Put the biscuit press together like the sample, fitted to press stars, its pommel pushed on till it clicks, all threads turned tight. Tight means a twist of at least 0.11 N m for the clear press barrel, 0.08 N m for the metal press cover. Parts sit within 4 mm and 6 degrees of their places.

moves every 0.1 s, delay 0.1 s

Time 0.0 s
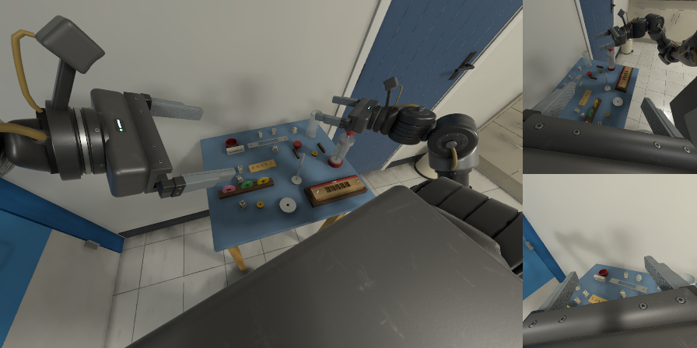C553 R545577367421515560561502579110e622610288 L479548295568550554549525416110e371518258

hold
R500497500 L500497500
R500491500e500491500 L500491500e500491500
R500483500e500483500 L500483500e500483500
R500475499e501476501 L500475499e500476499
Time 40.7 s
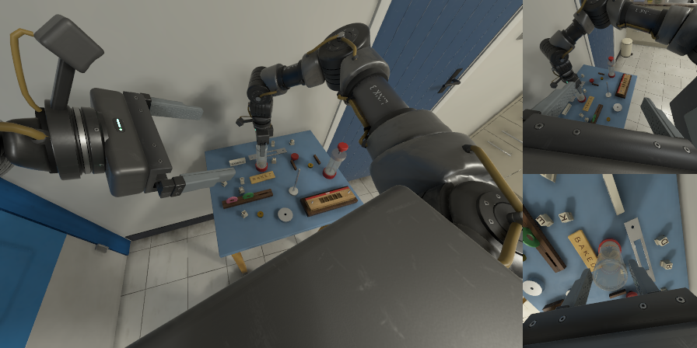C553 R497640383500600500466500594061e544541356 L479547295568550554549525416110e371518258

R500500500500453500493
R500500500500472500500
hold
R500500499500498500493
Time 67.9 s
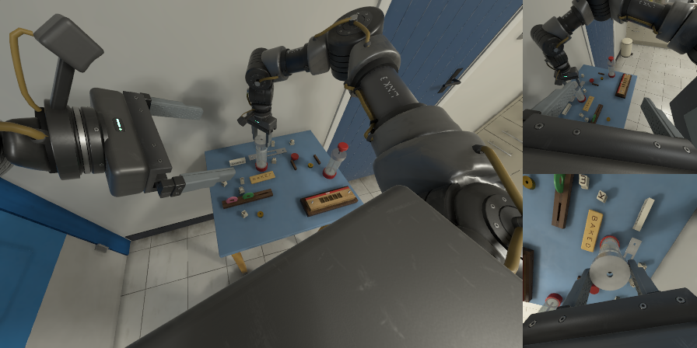C553 R497630383500600500423500564059e546535355 L479547295568550554549525416110e371518258

R500512499
R500512500
R500513500
R500512500
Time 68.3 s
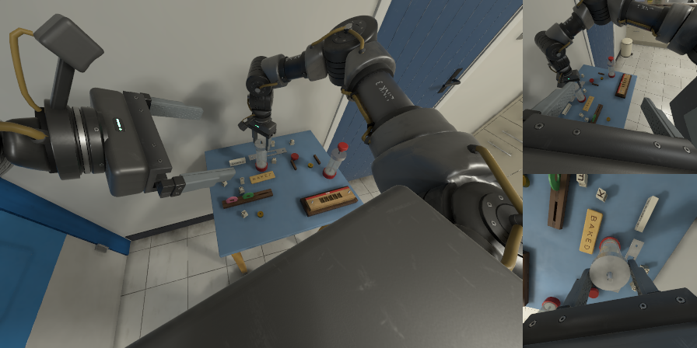C553 R497635383500600500423500564059e545539356 L479547295568550554549525416110e371518258

hold
R500504500
hold
hold
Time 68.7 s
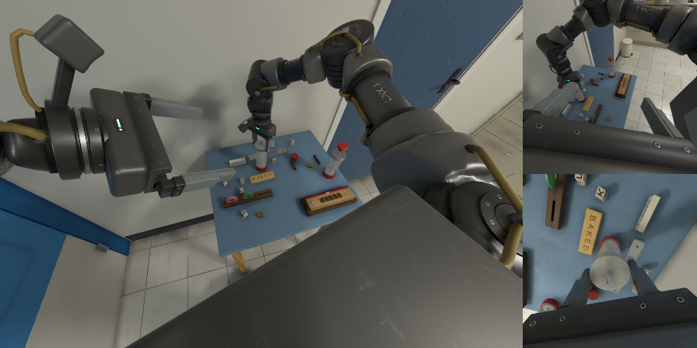C553 R497636383500600500423500564059e545539356 L479547296568550554549525416110e371518258

hold
R500506500500516500500
R500508500500534500500
R500508500500551500500
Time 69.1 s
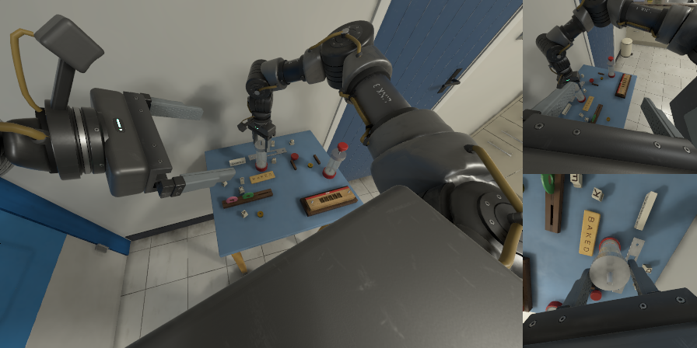C553 R497636384500600500438500579059e545541357 L479547296568550554549525416110e371518258

R500508500500560500500
R500508500500565500500
R500508500500566501500e505512501
R500508500500566501500e501507500
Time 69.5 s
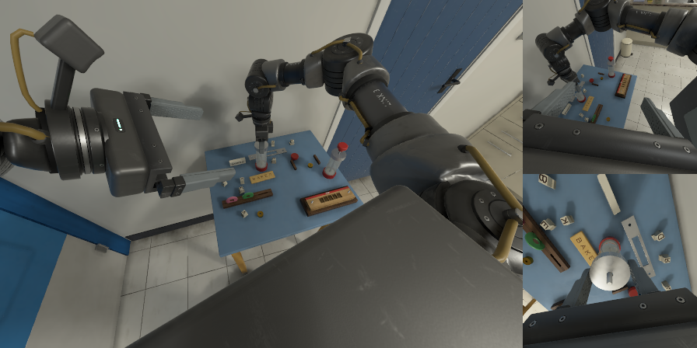C553 R497636384500600500518500598059e546545357 L479547296568550554549525416110e371518258

R500508500500565500500e499504500
R500508500500566500500e499504500
R500508500500566500500e500502500
R500508500500566500500e502505501
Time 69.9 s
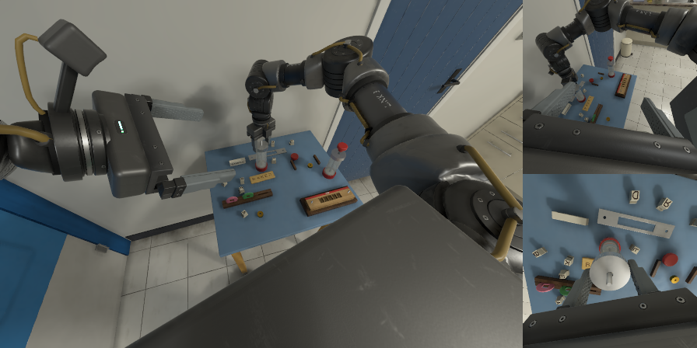C553 R497637384500600501588500547059e547545357 L479548296568550554549525416110e371518259

R500508500499565500500e501505501
R500508500499566501500e500505500
R500508500500566501500e501504500
R500508500500566501500e501503500
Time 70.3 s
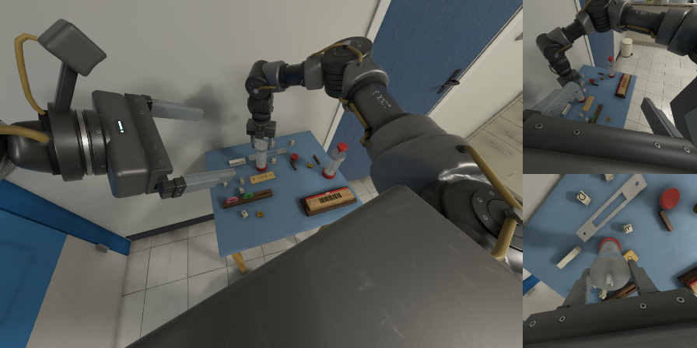C553 R497637384500600501592500461059e546546357 L479548296568550554549525416110e371519259

R500508500500566501500e501504500
R500508500499566501500e500504500
R500508500499566501500e500505500
R500508500500566501500e501506500
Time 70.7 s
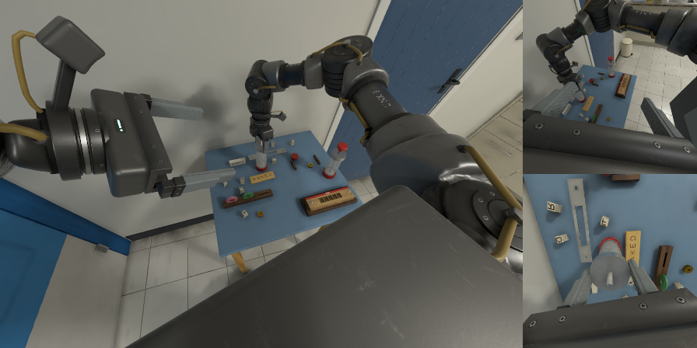C553 R497637384500600500526500404059e546546357 L479548296568550554549525416110e371518259

R500508500500565501500e502507500
R500508500500566501500e502504500
R500508500500567500500e499504500
R500507500499566500500e498502500
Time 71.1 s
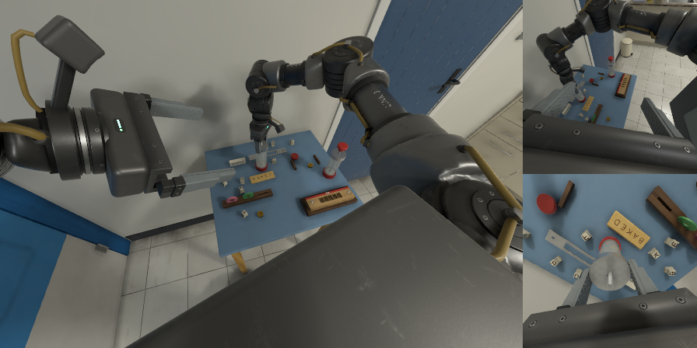C553 R497637384500600501441501419059e547546357 L479547295568550554549525416110e371518258

R500507500499564500500e501507501
R500504500500557500500e504509502
R500502500500548501512e504509500
R500501500499529501500
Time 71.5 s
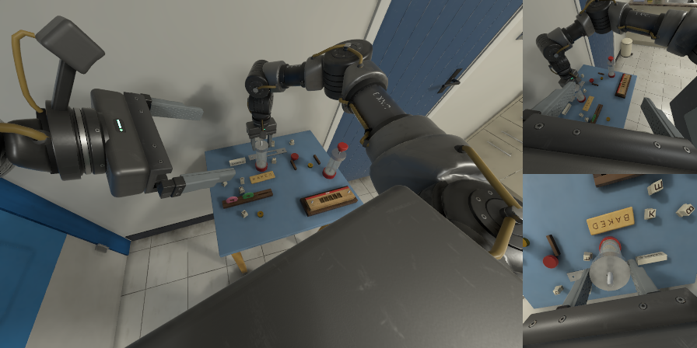C553 R497637383500600501401501484059e547548357 L479548295568550554549525416110e371518258

hold
hold
hold
hold
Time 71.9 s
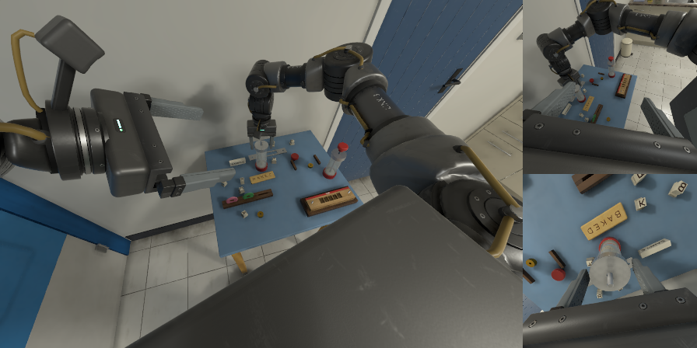C553 R497637383500600500400500494071e548548357 L479548295568550554549525416110e371518258

R500499499500484500500
R500499500500466500500
R500499500501449500500
R500499500501440500500e497487499
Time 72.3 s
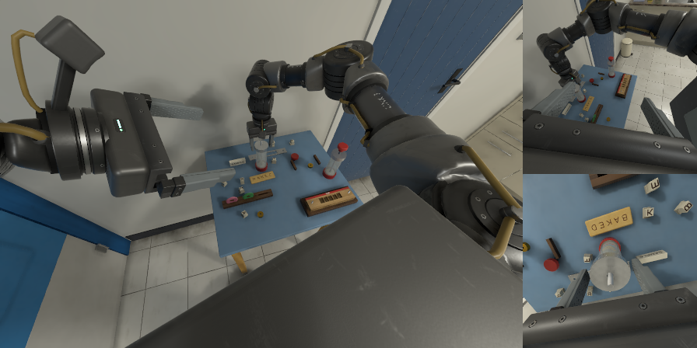C553 R497637383500600500410500456071e547547357 L479548295568550554549525416110e371518258

R500499500500436499500
R500499500500435499500
R500500500500435500500e494486498
R500500500500434500500
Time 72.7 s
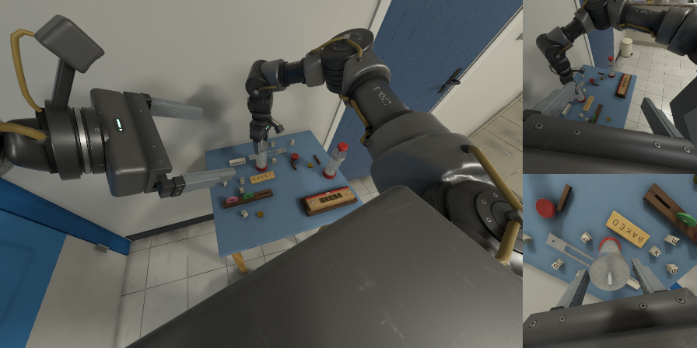C553 R497637383500600500477500403071e546541356 L479547295568550554549525416110e371518258

R500500500500435500500e497492499
R500500499500435500500
R501500500500435500500e499499500
R500500500500434500500e500500500
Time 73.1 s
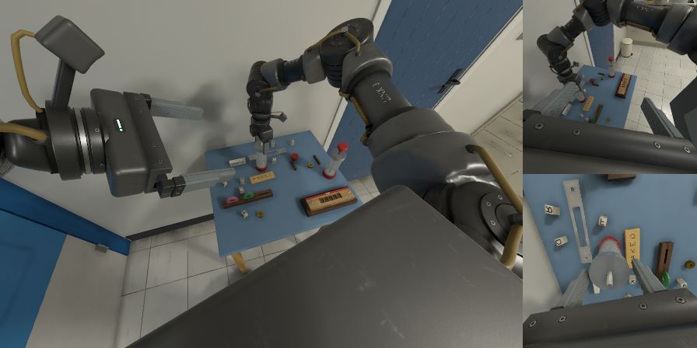C553 R497637383500600500562500422071e544539356 L479548295568550554549525416110e371518258

R500500500500435500500e500501500
R500500500500435500500e501501500
R500500500501435500500
R500499500501434500500e500499500
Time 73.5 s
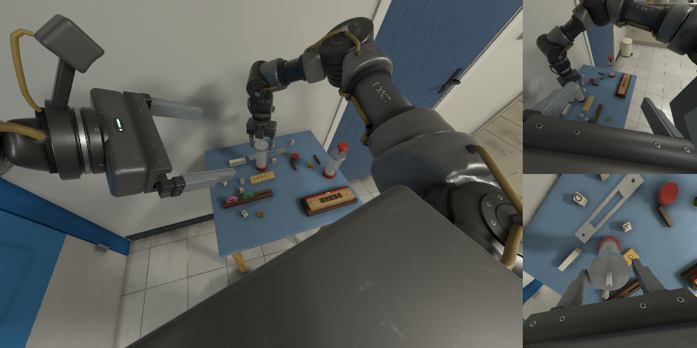C553 R497637383500600500600500500071e544538356 L479547295568550554549525416110e371518258

R500499499500435500500e499500500
R500500500500435499500e499501500
R500500500500434500500e501504501
R500500500500435500500
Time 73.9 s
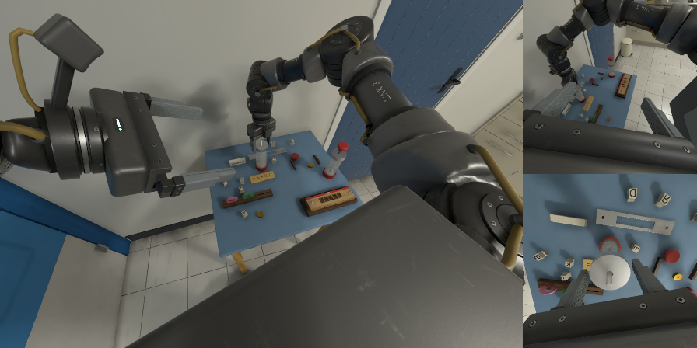C553 R497637383500600500563500578071e544539356 L479547295568550554549525416110e371518258

R501500500500435500500e500500500
R500501500500435500500e500502500
R500500499500435500500
R500499500500436500500e500500500
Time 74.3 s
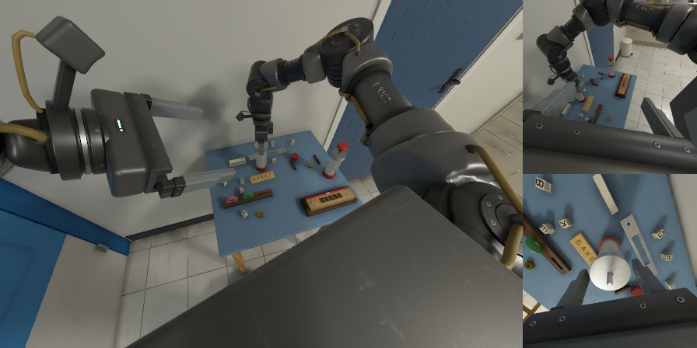C553 R497637383500600500478500598071e544538356 L479548295568550554549525416110e371518258

R500500500500443500500
R500500500500453500460
R500500500500472500460
R500499499500489500460
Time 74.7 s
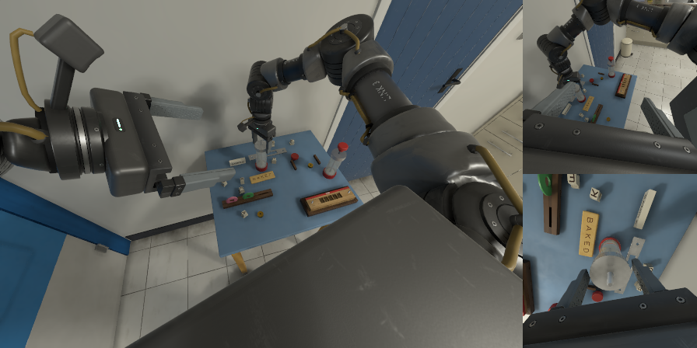C553 R497637383500600500424500565060e544537355 L479547295568550554549525416110e371518258

R500500499500498500460
R500500500500500500490
R500500500500500500490
R500500500500501500490
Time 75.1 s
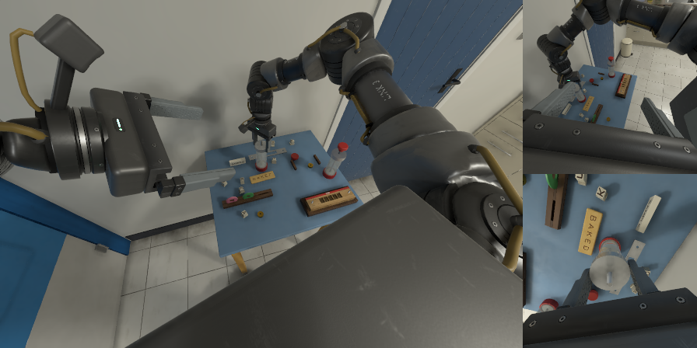C553 R497637383500600500423500563059e544537355 L479547295568550554549525416110e371518258

hold
R500500500500500500500
hold
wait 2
R500504500500517500500
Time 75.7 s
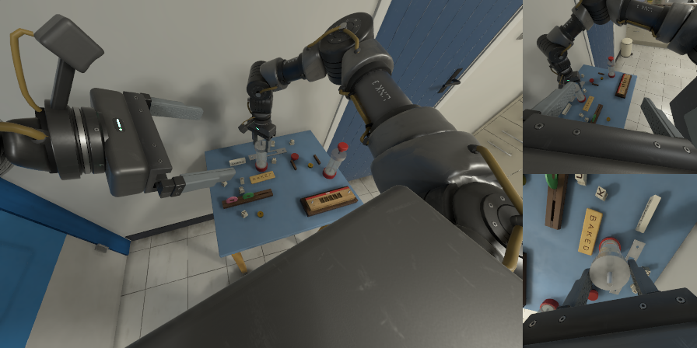C553 R497637383500600500423500563059e544537355 L479547295568550554549525416110e371518258

R500507500500535500500
R500508500500551500500
R500508500500559500500
R500508500500564500500
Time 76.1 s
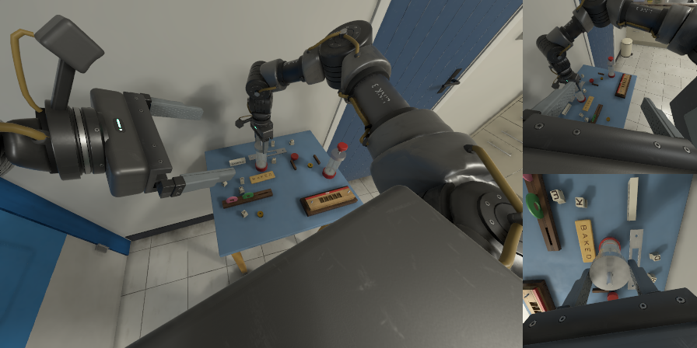C553 R496637384500600500473500596059e545541357 L479547296568550554549525416110e371518258

R500508500500566500500
R500508500500566500500
R500508500500566500500e505512502
R500508500500566500500e502507501
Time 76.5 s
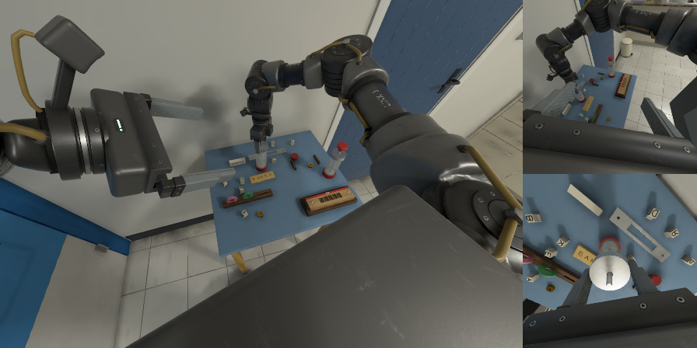C553 R496637384500600500558500582059e546546357 L479547296568550554549525416110e371518258

R500508500500566500500e502503501
R500508500500566500500e502504501
R500508500500565500500e499502500
R500508500500565500500e502505501
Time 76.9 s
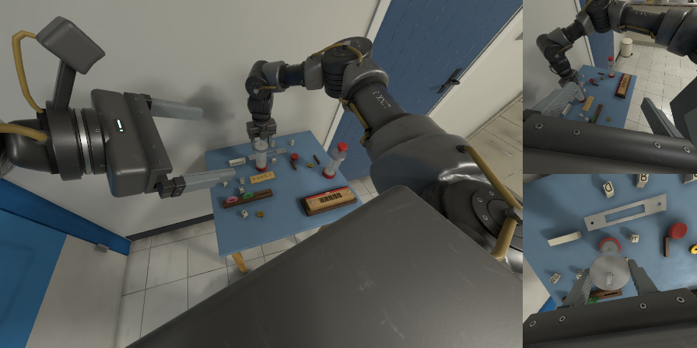C553 R497637384500600500600500505059e546546357 L479548296568550554549525416110e371518258

R500508500500565500500e502505501
R500508500500566500500e501505501
R500508500500566501500e501504500
R500508500500566501500e501503500
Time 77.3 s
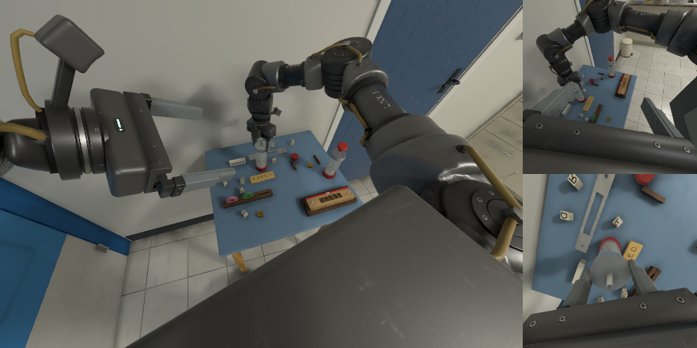C553 R497637384500600501567500425059e546546357 L479548296568550554549525416110e371518258

R500508500500566501500e501505500
R500508500500566501500e500502500
R500508500500565501500e503506501
R500508500500565501500e501504500
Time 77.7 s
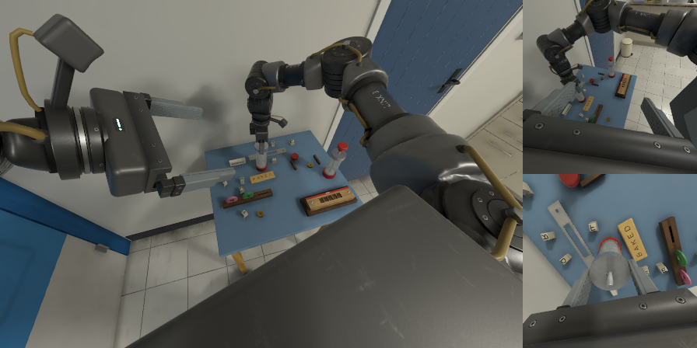C553 R496638383500600501484501401059e546547357 L479548296568550554549525416110e371519258

R501508500500566501500e502505500
R500508500499566500500e500503501
R500507500499564500500e501509501
R500504500499558500500e502510501
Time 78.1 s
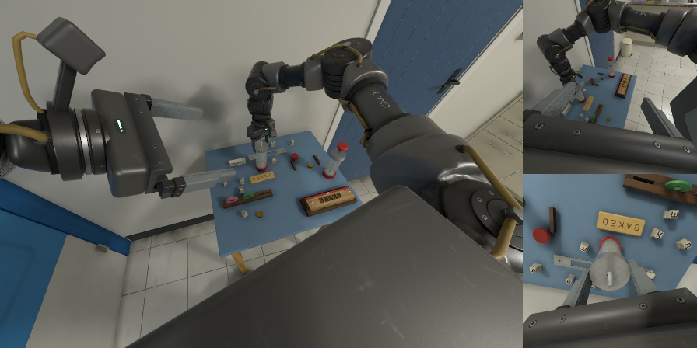C553 R497638384500600501413501451059e546547357 L479548296568550554549525416110e371518259

R500502500499547501512e505508501
R500501500500529501500
hold
R500501499499503500500
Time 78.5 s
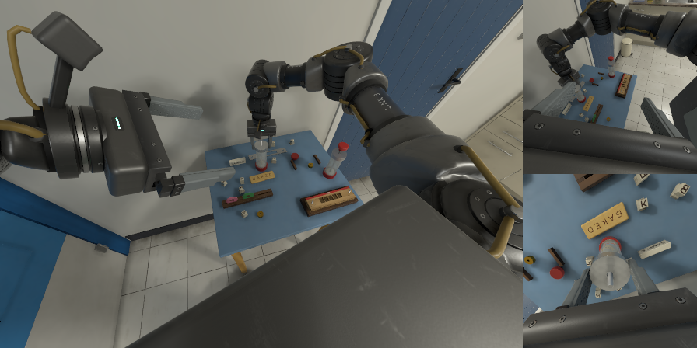C553 R497637383500600501400500493071e548548357 L479547295568550554549525416110e371518257

hold
R500500499500500500500
hold
hold
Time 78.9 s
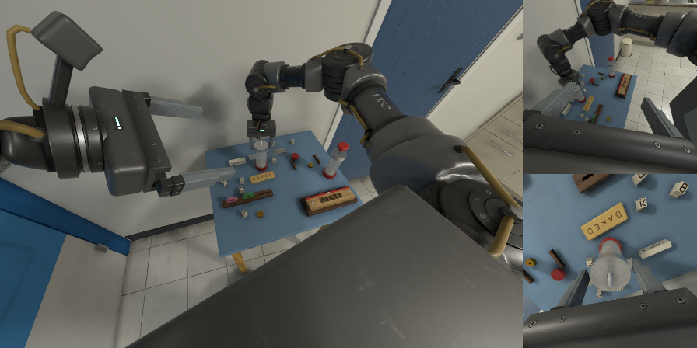C553 R497637383500600500400500493071e548548357 L479547295568550554549525416110e371518258

hold
R500499500500483500500
R500499500500465500500
R500499500500449500500
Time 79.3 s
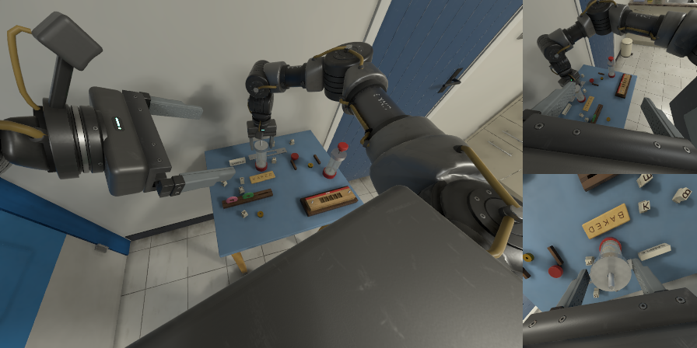C553 R497637383500600500404500472071e547548357 L479547295568550554549525416110e371518258

R500499500500441500500e496486499
R500499500500436500500
R500499500500435499500
R500500500500435499500
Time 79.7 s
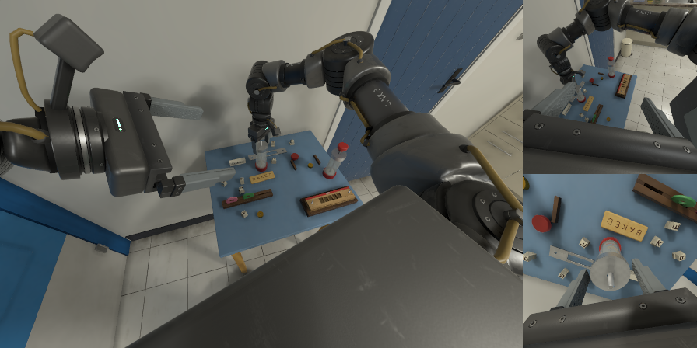C553 R497637383500600500458500409071e546543356 L479547295568550554549525416110e371518258

R500500500500435500500
R500500500500434500500
R500500500500435500500
R500499500500436500500e500499500
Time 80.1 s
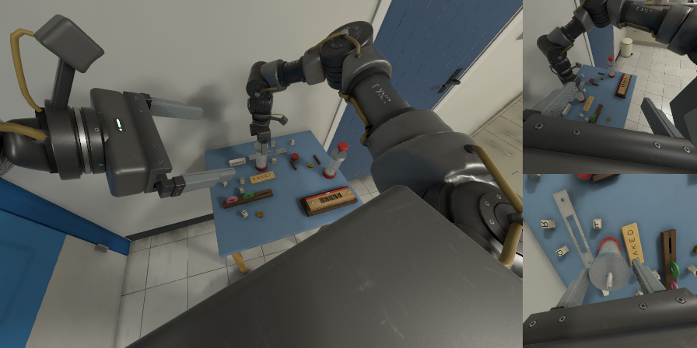C553 R497637383500600500544500410071e544539356 L479547295568550554549525416110e371518258

R500500499500435500500
R500501500500434500500e500500500
R501500500500435500500e500500500
R500500500500435500500e501500500
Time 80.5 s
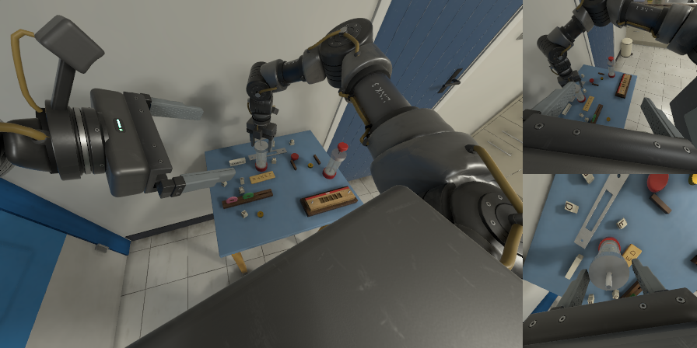C553 R497637383500600500598500478071e544539356 L479548295568550554549525416110e371518258

R500500500500435500500e500500500
R500500500501434500500e500500500
R500500500500435500500e500500500
R500500500500435500500e499500500
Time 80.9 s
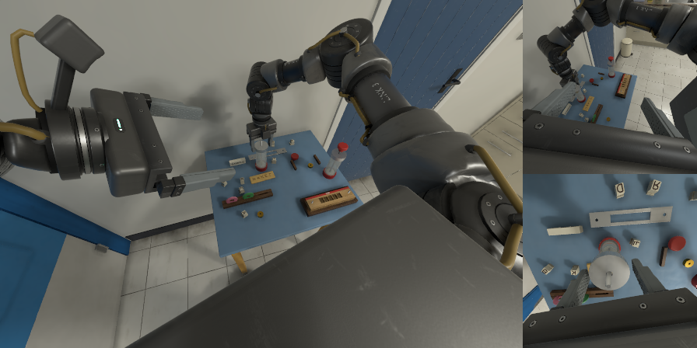C553 R497637383500600500577500563071e544539356 L479547295568550554549525416110e371518258

R500499500500435500500e500500500
R500500499500435500500e500500500
R500500500500435500500e500500500
R500500500500434500500e500500500
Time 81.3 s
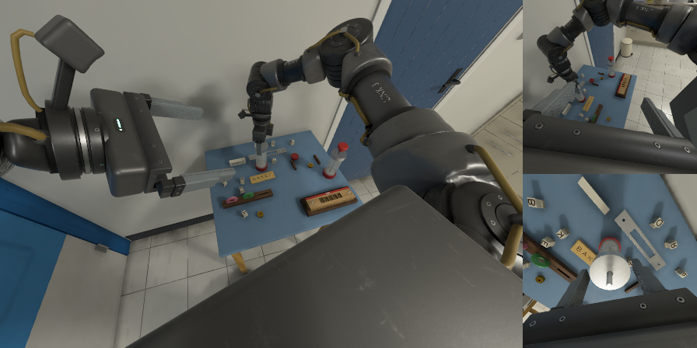C553 R497637383500600500499500600071e544539356 L479547295568550554549525416110e371518258

R500500500500436500500e500501500
R500500499500443500500
R500499500500454500460
R500499500500472500460
